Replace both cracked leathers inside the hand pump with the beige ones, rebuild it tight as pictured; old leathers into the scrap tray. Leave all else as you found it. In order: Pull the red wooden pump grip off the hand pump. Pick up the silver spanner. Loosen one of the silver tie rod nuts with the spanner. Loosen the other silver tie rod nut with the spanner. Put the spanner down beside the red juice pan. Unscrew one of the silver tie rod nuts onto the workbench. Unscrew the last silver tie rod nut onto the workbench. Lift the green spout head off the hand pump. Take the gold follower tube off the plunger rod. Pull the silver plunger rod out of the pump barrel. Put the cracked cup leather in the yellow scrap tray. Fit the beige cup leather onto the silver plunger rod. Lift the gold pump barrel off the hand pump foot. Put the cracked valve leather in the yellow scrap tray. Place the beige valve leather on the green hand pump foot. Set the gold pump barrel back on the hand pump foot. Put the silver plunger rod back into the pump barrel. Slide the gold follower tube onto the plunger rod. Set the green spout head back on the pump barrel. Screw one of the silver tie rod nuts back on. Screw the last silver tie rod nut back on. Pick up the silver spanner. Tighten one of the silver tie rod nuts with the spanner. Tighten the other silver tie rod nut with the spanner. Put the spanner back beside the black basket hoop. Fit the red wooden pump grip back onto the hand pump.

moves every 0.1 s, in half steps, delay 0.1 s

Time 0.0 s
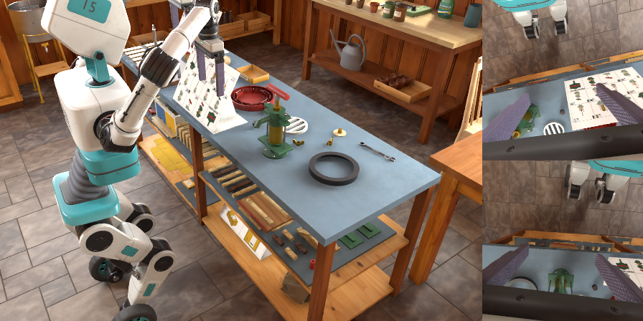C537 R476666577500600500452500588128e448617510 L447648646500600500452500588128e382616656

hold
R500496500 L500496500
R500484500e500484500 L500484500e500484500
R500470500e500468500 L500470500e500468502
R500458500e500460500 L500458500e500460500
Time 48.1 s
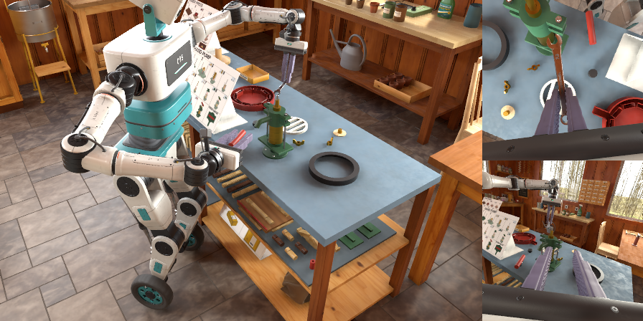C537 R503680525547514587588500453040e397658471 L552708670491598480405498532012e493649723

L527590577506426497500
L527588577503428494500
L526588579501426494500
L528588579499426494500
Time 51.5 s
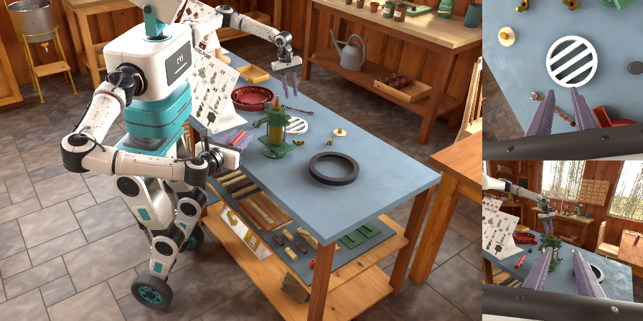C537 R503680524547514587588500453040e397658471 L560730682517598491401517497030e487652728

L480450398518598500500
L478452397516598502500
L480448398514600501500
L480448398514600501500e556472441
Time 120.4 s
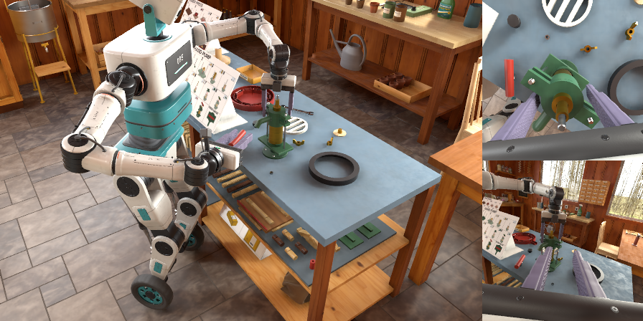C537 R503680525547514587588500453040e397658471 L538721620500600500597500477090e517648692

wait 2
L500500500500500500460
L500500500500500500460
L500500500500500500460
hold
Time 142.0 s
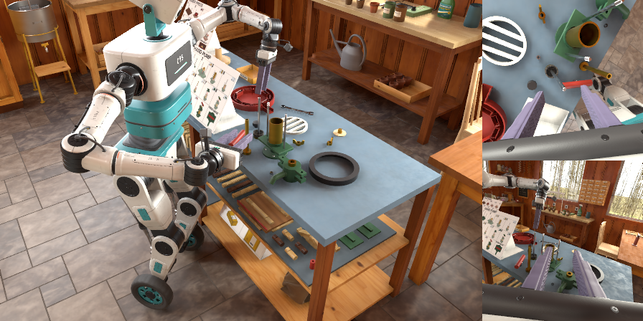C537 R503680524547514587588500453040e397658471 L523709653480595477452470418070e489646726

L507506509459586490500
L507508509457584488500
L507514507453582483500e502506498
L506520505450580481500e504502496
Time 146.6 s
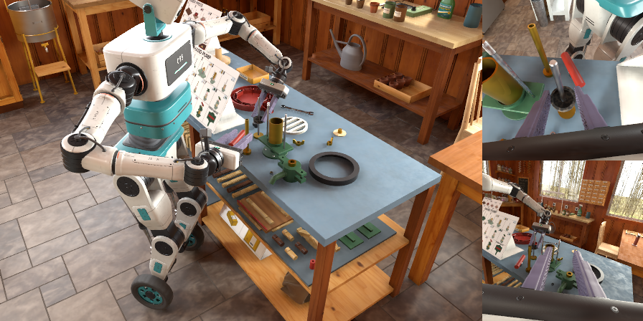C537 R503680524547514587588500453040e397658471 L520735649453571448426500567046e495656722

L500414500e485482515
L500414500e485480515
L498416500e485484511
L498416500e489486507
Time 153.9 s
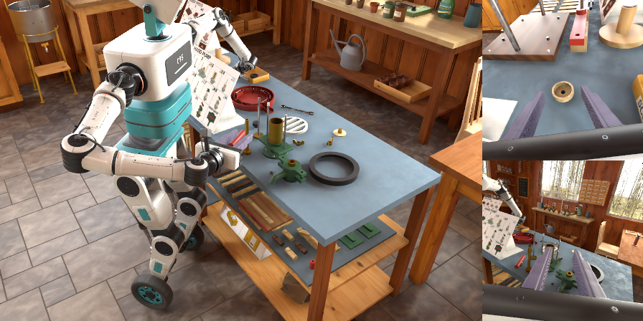C537 R503680525547514587588500453040e397658471 L471758790439557555567500574070e475658734

L483514514
hold
hold
L502500500500500500460
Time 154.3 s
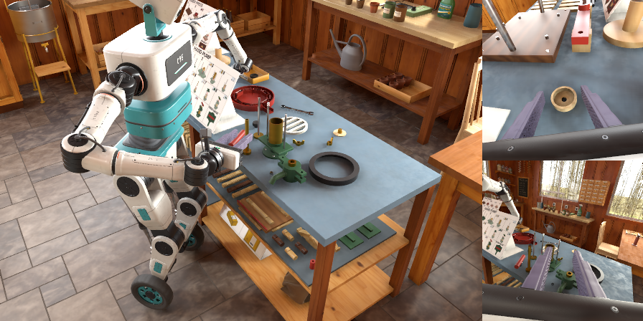C537 R503680524547514587588500453040e397658471 L468761793439557555567500574070e475659734

L502500500500500500460
L500500500500500500460
hold
hold
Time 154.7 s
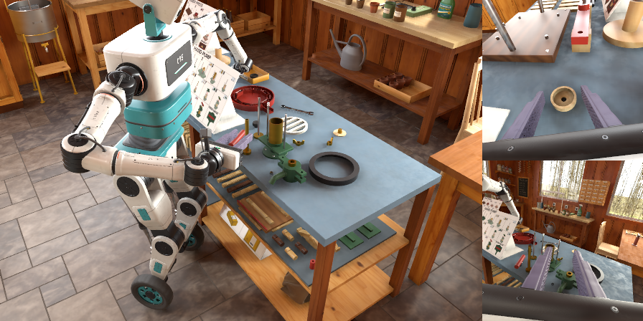C537 R503680524547514587588500453040e397658471 L468761793439557555567500574064e475659733

L500500500500500500460
L500500500500500500490
L500500500500500500490
L500500500500500500490
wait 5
L505460492
L512420483494502501500
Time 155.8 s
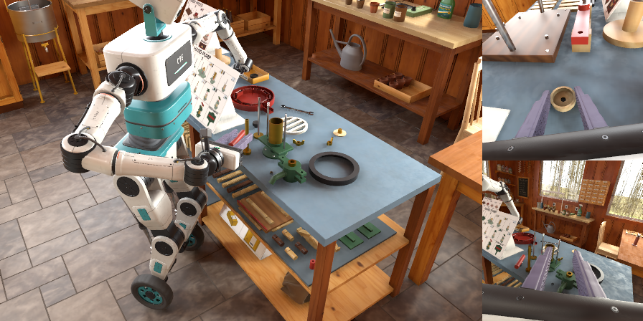C537 R503680525547514587588500453040e397658471 L468760793439557555567500574046e472656735

L519418466470512515500
L531432449445526529500
L545448432430536533500
L552456419424542533500
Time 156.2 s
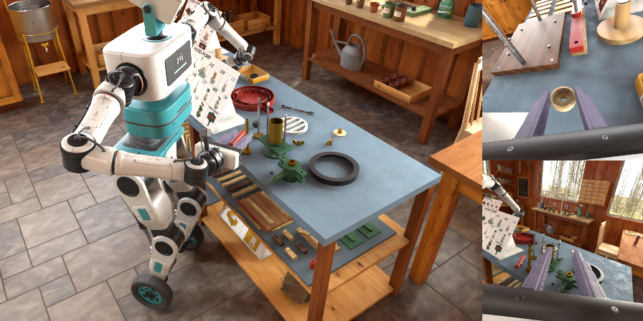C537 R503680524547514587588500453040e397658471 L473744785439563548573523564046e462651738

L555460413423544529500
L557462413421546524500
L557462413420548520500
L555462413420550514500
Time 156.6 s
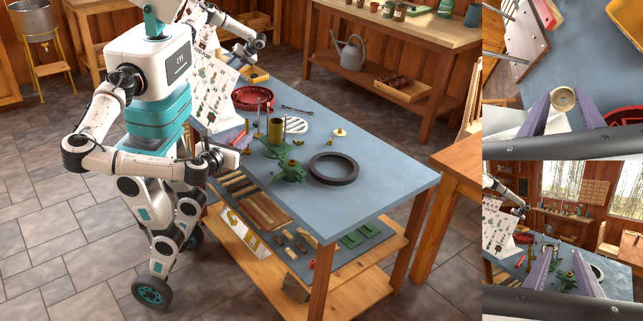C537 R503680524547514587588500453040e397658471 L487734765437574526577564503046e463651738

L553462415421552508500
L549462414423552505500
L547466412424552499500
L545466412424554495500
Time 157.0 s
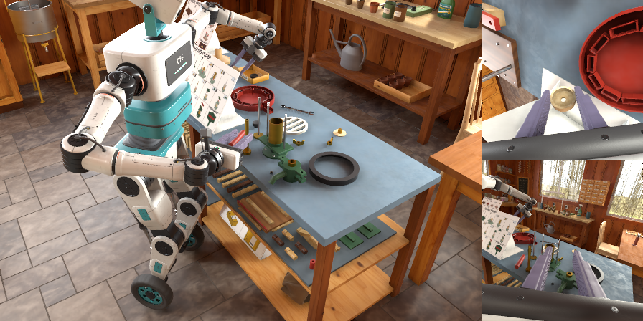C537 R503680525547514587588500453040e397658471 L497727748439579506564553445046e467651737

L541468410425554489500
L537470407425554483500
L533470405428556479500
L531470405428556475500
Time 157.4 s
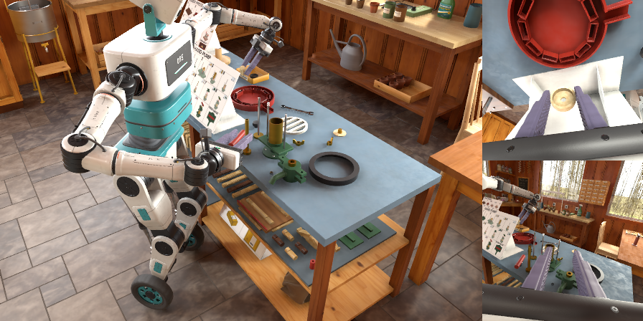C537 R503680524547514587588500453040e397658471 L508719725446582481528497404046e471652736

L528472402431554469500
L524474402433552463500
L520474399434552459500
L518476397436552456500
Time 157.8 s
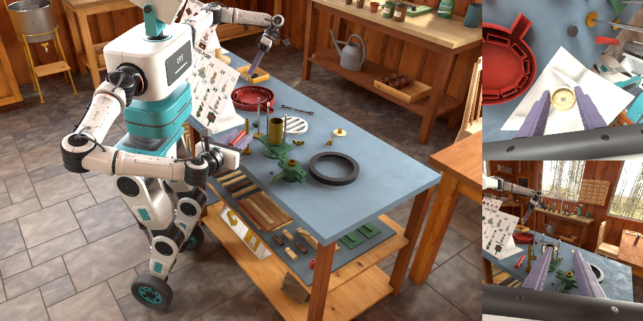C537 R503680524547514587588500453040e397658471 L514712703454580461480447417046e470651736

L516478397438550452500
L514478397441548446500
L512480399443548442500
L512480399446546438500e485506505
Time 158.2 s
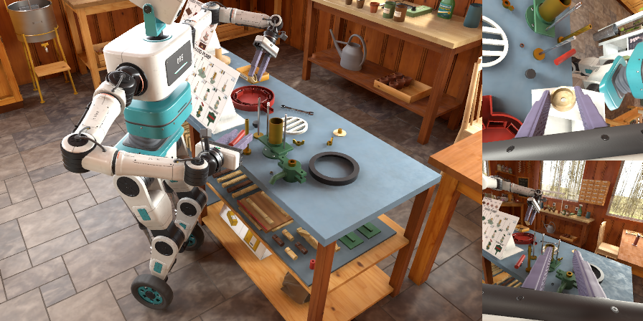C537 R503680524547514587588500453040e397658471 L517707680465573441431438464046e468651737

Re498506502 L512480399448542435500e485508505
L511482403452540431500
L510492417458536434500
L509506433466528440500
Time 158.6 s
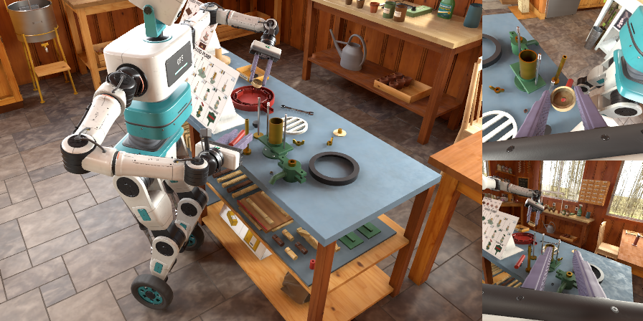C537 R503680524547514587588500453040e397658471 L520703658477563426403476510046e466652737

L506522458479514464500
L502534480493504489500
L501530492
L502518496
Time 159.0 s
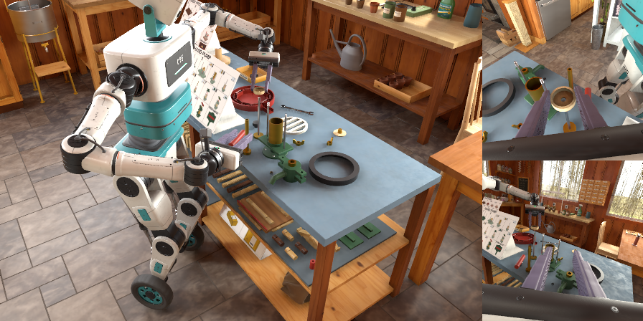C537 R503680524547514587588500453040e397659471 L521708650482557420402500522046e468652737

L500508498
hold
hold
hold
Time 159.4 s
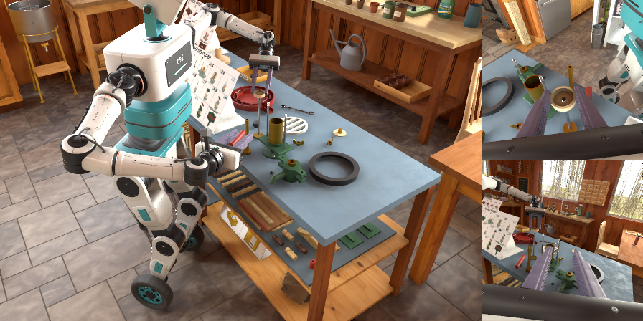C537 R503680524547514587588500453040e397659471 L521709650482557420402500521046e468652737

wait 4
L498504496
L497508492500500498500
L497512494
L500510498
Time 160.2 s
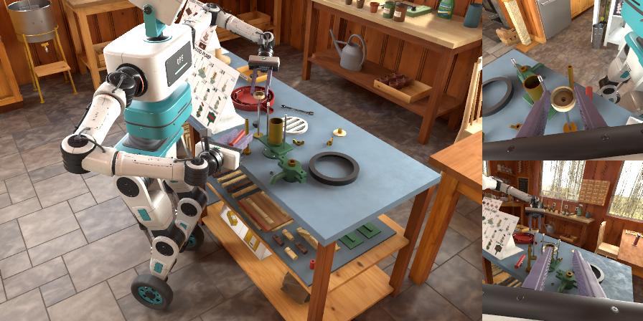C537 R503680524547514587588500453040e397659471 L521710649483558420402500521046e468652737

L500506500
hold
L500500500
hold
L500502500
L500516500
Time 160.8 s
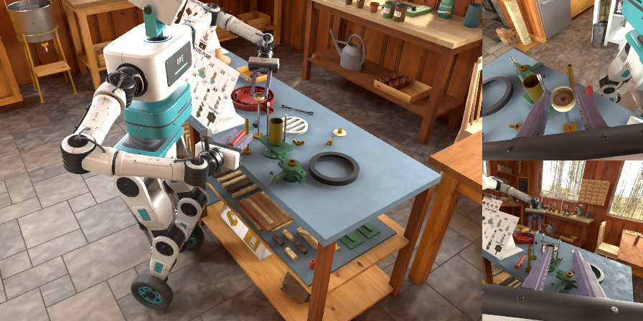C537 R503680524547514587588500453040e397659471 L521712648483558420402500521046e468653736

L500536500
L500562500
L500582500
L500590500
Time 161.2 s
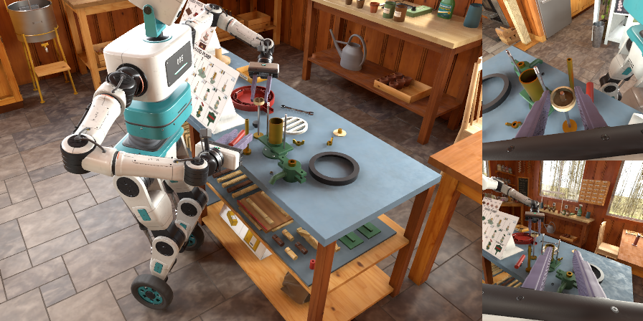C537 R503680524547514587588500453040e397659471 L521720648483557420402500521046e471653736

L500590500e540512484
L500588500e544514480
L500588500e545518476
L502584500
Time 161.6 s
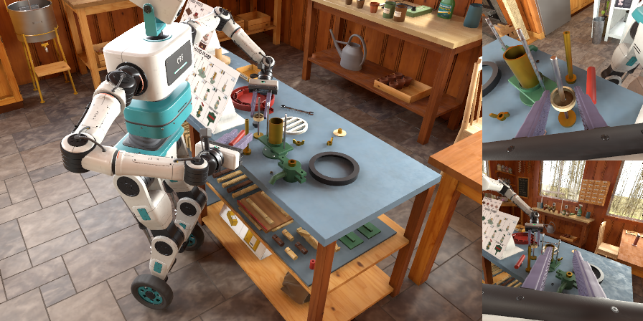C537 R503680524547514587588500453040e397658471 L520739648482557420402500522046e480656732

L500576500
L500556500
L500534500500498500512
L500516500
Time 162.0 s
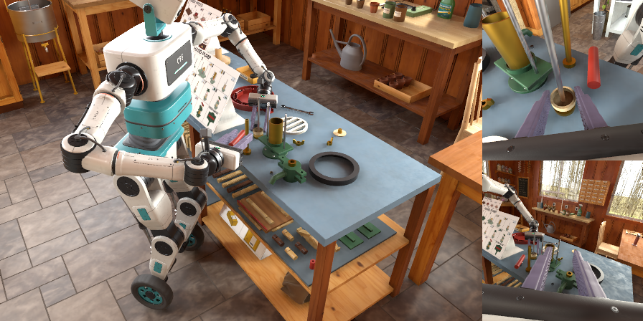C537 R503680525547514587588500453040e397658471 L521757648483557420402500521046e488663726

hold
hold
hold
hold
L507476531
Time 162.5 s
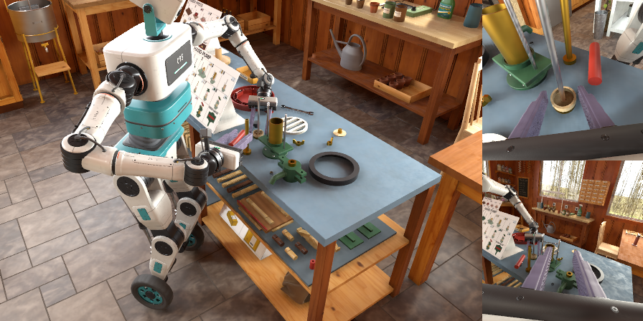C537 R503680524547514587588500453040e397658471 L521758648483557420402500521058e488663726

L512450557
L511428549
L505412527500502500500
L503398510
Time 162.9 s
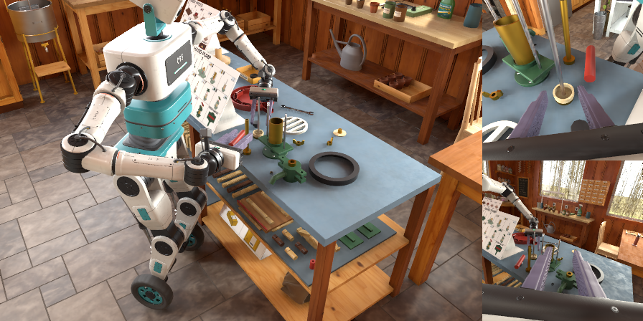C537 R503680525547514587588500453040e397658471 L523745657484557420402500520058e479657732

L502392502
L501394494
L503404486500500502522
L507418473504500500500
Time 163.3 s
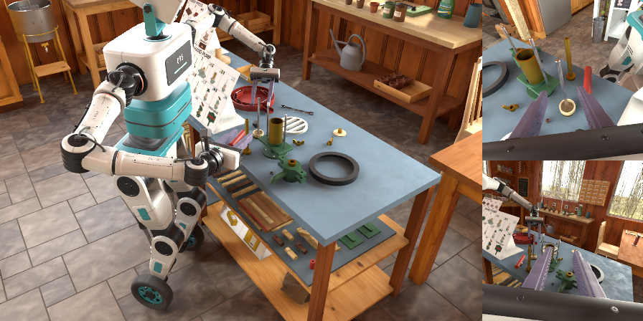C537 R503680525547514587588500453040e397658471 L523725658483558420402501521058e471653736

L510434461510500501500
L517454449532496501500
L522472440556490499500
Re500500498 L527488428567486496500e599492451
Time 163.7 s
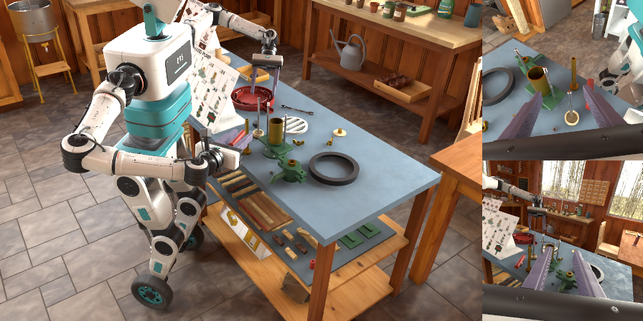C537 R503680525547514587588500453040e397658471 L526709648485572432402496518080e476652733

L534498419565482494500e631478418
L536506419563482492500
L531514425561482492500
L526522434553484489500
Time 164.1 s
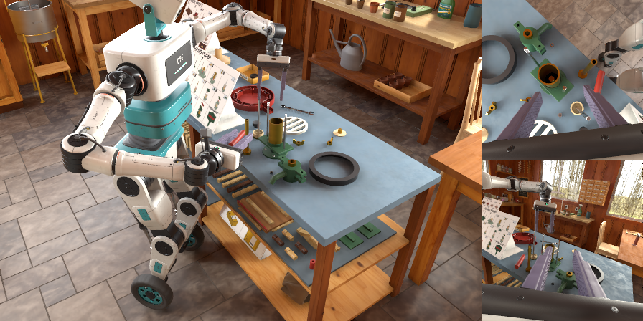C537 R503680525547514587588500453040e397658471 L532709633493595469400494506080e499648718

L521530448541488490500
L513540465523492494500
L506546478
L501532492
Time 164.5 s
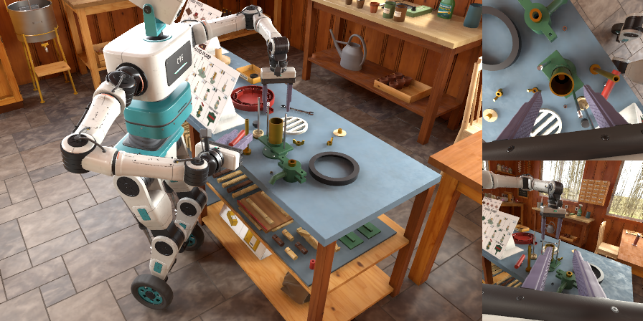C537 R503680524547514587588500453040e397658471 L537717621500600501400500495080e516645692

L500512498
hold
L498500500500500500500
hold
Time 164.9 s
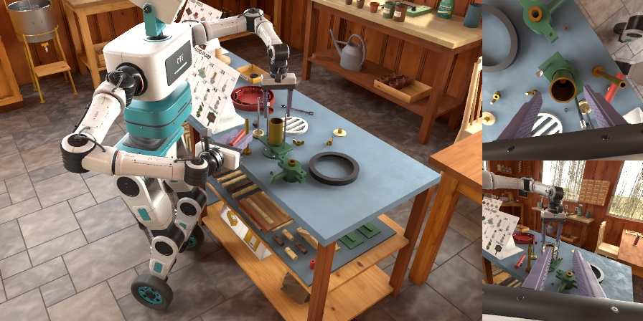C537 R503680524547514587588500453040e397658471 L538720620500600500400500495080e517646692

L500504500
L500534500
L500568500e502520496
Re500500500 L500570500
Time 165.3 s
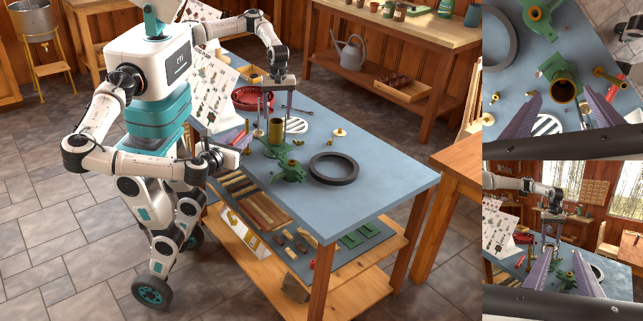C537 R503680524547514587588500453040e397659471 L537725620500600500400500495080e517648691

L500550500
L500528500
hold
L500500500
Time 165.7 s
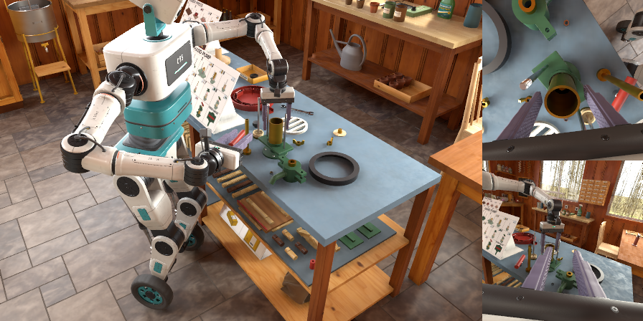C537 R503680525547514587588500453040e397658471 L538735620500600500400500495080e517650691

L498498500500500500460
L500498500500500500460
L500500500500500500460
hold
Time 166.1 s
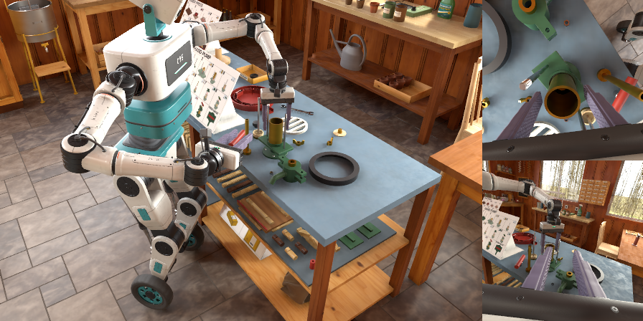C537 R503680524547514587588500453040e397658471 L537734620500600500400500495064e517650691

L500500500500500500460
L500500500500500500490
L500500500500500500490
L500500500500500500490
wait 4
L500450500
L498400500
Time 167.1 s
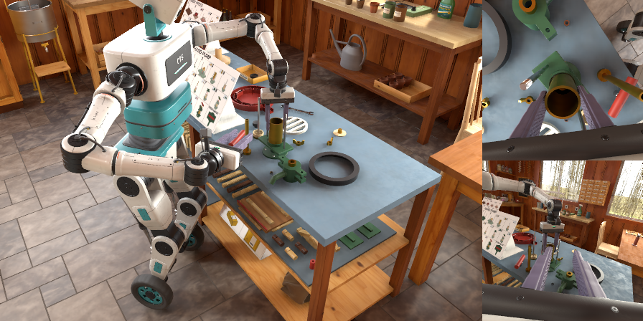C537 R503680524547514587588500453040e397658471 L537734620500600500400500495057e517649691

L495380489
L486388481
L477412464
L469438451
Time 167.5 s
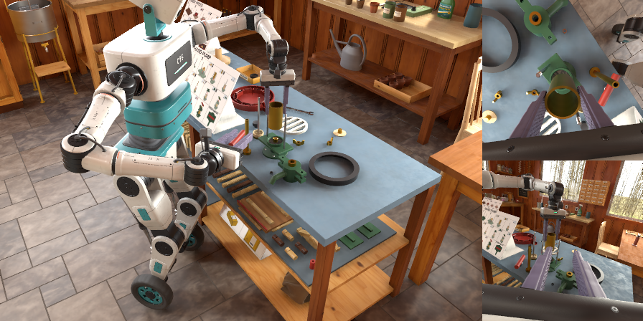C537 R503680525547514587588500453040e397658471 L535710617500600500400500495057e517640689

L462464440
L458484436
L461508442
L468528453
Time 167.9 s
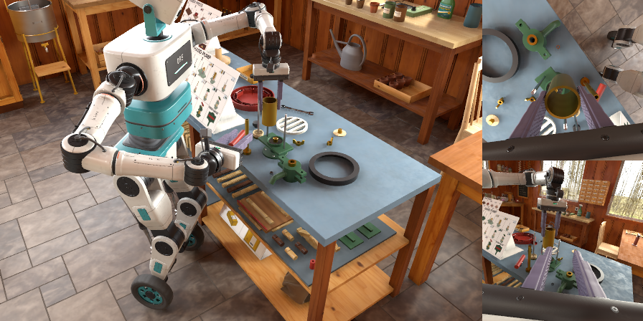C537 R503680524547514587588500453040e397658471 L528704606500600500400500495057e519637680

L474548461
L479562468
L482580476
L488596483e506542476
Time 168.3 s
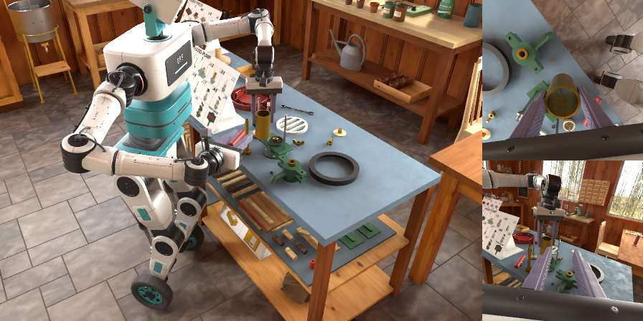C537 R503680524547514587588500453040e397658471 L522717596500600500400500495057e522644670

L493608489e504546478
Re500498500 L496606496
L498564500
L500518500
